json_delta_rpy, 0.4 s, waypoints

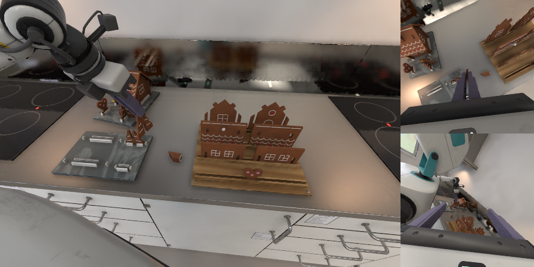R 234 -238 414, 36 93 -7, 88 -32 35, 128. L 407 352 177, 44 0 -90, 1 -100 0, 7. Base. Head 25 44. Camera 144 35 454, 64 31 -70, 43 -90 0

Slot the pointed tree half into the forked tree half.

{"left": {"position": {"x": -1.0, "y": 59.2, "z": 10.6}, "rotation": {"roll": 0.2, "pitch": -0.3, "yaw": 17.8}, "grip": 0.06}, "base": {"forward": -0.2, "left": 0.0, "turn_left": 0.0}, "head": {"pan": 0.0, "tilt": -0.1}}
